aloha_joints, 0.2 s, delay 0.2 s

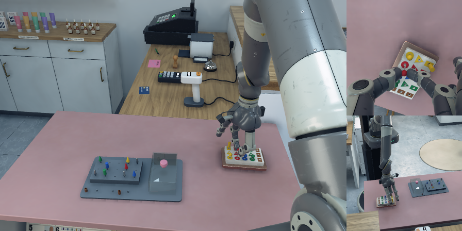R joints 3 46 -17 101 10 43 -47, 594 -154 82, 0 0 -100, 100 6 0, 7, tips 0 -16 176, 30 99 175, 0 14 178, -30 102 174. Torso joints 828. Base. Camera -74 253 697, 81 -21 -55, -24 -97 1
[0.057, 0.806, -0.292, 1.755, 0.168, 0.743, -0.812, 0.05, 0.000, -0.016, 0.176, 0.030, 0.099, 0.175, 0.000, 0.014, 0.178, -0.030, 0.102, 0.174, 0.828, 0.000, 0.000, 0.000]

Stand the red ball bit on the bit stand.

[0.059, 0.814, -0.289, 1.755, 0.174, 0.729, -0.808, 0.00, 0.000, -0.008, 0.173, 0.030, 0.099, 0.175, 0.000, 0.001, 0.173, -0.030, 0.108, 0.170, 0.828, 0.000, 0.000, 0.000]
